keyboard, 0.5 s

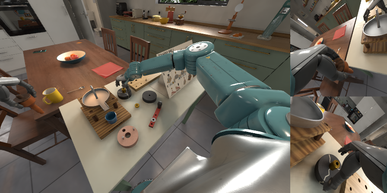R -155 440 510, -9 99 7, -76 -12 64, 96, tips 16 -22 118, 22 102 125, 4 101 126. L -502 301 277, 0 100 0, 2 0 -100, 46, tips 15 -14 124, 21 -74 125, 4 -75 125. Base. Camera 494, 0 71 70, 100 0 0

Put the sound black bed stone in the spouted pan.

R> d56 r25 s8 e16 x1 thumb 0 -9 -7 index 0 13 -9 middle 0 14 -8 L> x15
